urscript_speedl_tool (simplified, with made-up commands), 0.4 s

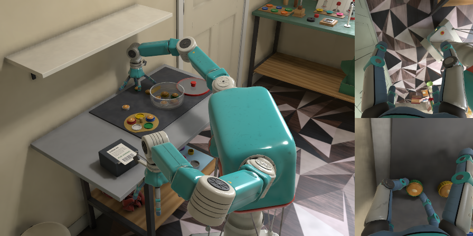R -216 1058 1794, 1 100 0, 33 0 -95, 33, tips 0 -23 123, 96 0 109, 0 24 123, -94 0 111. L -68 935 897, -1 100 0, -8 0 100, 126, tips 0 73 123, 73 0 123, 0 -73 123, -73 0 123. Base. Camera 1081, 0 57 82, 100 0 0

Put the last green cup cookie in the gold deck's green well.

right: speedl(in_tool([-0.007, 0.075, -0.105, 0.00, 0.00, 0.00]), a=5)
right: rq_move(221)
right: set_thumb([0.000, 0.008, -0.002])
right: set_index([-0.018, 0.000, 0.015])
right: set_middle([0.000, -0.007, -0.002])
right: set_ring([0.015, 0.000, 0.012])
left: speedl(in_tool([0.000, 0.000, 0.000, 0.00, 0.00, 0.00]), a=5)
left: rq_move(0)
left: set_thumb([0.000, 0.000, 0.000])
left: set_index([0.000, 0.000, 0.000])
left: set_middle([0.000, 0.000, 0.000])
left: set_ring([0.000, 0.000, 0.000])
set_base([0.000, 0.000, 0.000])
